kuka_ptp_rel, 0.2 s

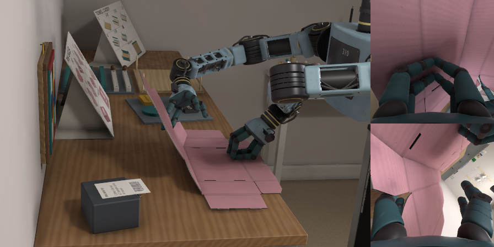R joints 64 48 -75 78 -43 58 50, 543 -110 100, 5 89 -46, -72 34 60, 112, tips 18 -65 131, 19 62 131, -19 63 131, -19 -68 129. L joints 88 -1 -118 112 -141 89 127, 395 -46 13, 68 2 -73, 73 1 68, 0, tips 19 8 131, 19 -4 126, -19 -2 127, -19 10 131. Torso joints 665. Base. Camera 814 1454 661, -16 -93 -34, -99 15 6

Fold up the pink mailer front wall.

R: PTP_REL {A1 0.10, A2 -1.04, A3 0.41, A4 -1.46, A5 -3.23, A6 5.94, A7 -12.61}
R: GRIP(111.7)
R: SET_thumb({thumb_x 0.7, thumb_y -4.1, thumb_z -0.4})
R: SET_index({index_x 0.0, index_y 2.8, index_z 0.0})
R: SET_middle({middle_x 0.0, middle_y 2.2, middle_z 0.0})
R: SET_ring({ring_x 0.0, ring_y -2.9, ring_z 0.3})
L: GRIP(0.2)
L: SET_middle({middle_x 0.0, middle_y -1.2, middle_z -0.8})
